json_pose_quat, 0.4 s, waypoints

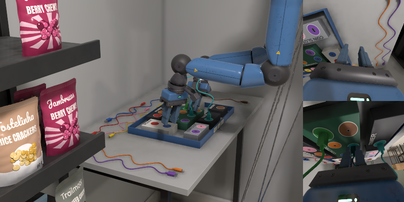R 442 -44 866, 5 59 -81, -100 7 -1, 16. L 441 252 922, 20 2 -98, 47 88 11, 33. Base. Camera -52 1526 1468, 38 -86 -33, -92 -40 -1
{"right": {"position": [0.442, -0.044, 0.866], "rotation": [0.232, -0.648, 0.695, 0.209], "gripper": 0.016}, "left": {"position": [0.441, 0.252, 0.922], "rotation": [0.095, 0.245, 0.964, 0.032], "gripper": 0.033}, "base": [0.000, 0.000, 0.000]}

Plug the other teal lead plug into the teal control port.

{"right": {"position": [0.441, -0.045, 0.853], "rotation": [0.223, -0.647, 0.700, 0.206], "gripper": 0.000}, "left": {"position": [0.443, 0.251, 0.922], "rotation": [0.094, 0.246, 0.964, 0.032]}}
